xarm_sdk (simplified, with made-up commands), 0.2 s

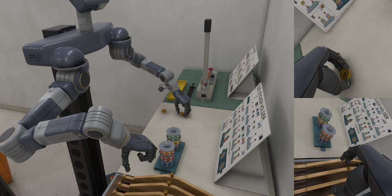R 396 -362 183, 0 0 -100, 60 80 0, 65, tips 15 7 125, 24 87 125, 6 87 125, -10 40 66, -21 39 60. L 412 260 15, 0 0 -100, -95 31 0, 22, tips 15 -27 124, 24 -64 125, 7 -63 125, -10 -40 60, -21 -40 54. Base. Camera 637 -874 697, -32 83 -45, 94 34 -5
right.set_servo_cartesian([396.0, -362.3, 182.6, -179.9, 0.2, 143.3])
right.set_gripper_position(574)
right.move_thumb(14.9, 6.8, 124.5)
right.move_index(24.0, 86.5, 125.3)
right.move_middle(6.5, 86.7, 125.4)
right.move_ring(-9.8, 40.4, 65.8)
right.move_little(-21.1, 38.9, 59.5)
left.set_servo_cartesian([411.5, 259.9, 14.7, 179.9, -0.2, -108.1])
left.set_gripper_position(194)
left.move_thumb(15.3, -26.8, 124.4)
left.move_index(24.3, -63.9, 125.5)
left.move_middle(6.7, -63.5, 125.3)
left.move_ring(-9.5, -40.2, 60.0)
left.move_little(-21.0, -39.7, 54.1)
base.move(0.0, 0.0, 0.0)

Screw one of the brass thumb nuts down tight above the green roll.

right.set_servo_cartesian([396.0, -362.1, 182.7, -179.9, 0.2, 143.3])
right.move_thumb(14.9, 6.6, 124.5)
right.move_index(24.0, 86.1, 125.4)
right.move_middle(6.4, 86.9, 125.4)
right.move_ring(-9.8, 40.4, 65.3)
right.move_little(-20.9, 38.8, 59.6)
left.set_servo_cartesian([410.3, 260.2, 20.3, 180.0, 0.3, -108.1])
left.set_gripper_position(66)
left.move_thumb(16.2, -43.6, 119.7)
left.move_index(22.8, -55.5, 123.2)
left.move_middle(6.3, -54.8, 122.1)
left.move_ring(-9.5, -41.2, 57.0)
left.move_little(-21.0, -40.7, 52.1)
base.move(-0.2, 0.2, 0.0)
